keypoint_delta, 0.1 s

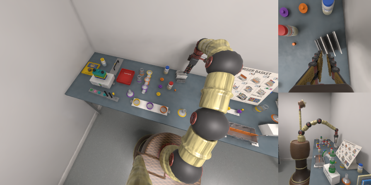R 446 753 628, 0 100 -1, 41 1 91, 13. Base. Camera 895, 0 88 47, 100 0 0

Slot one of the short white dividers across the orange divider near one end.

R479501529506500500496500503 B500500500
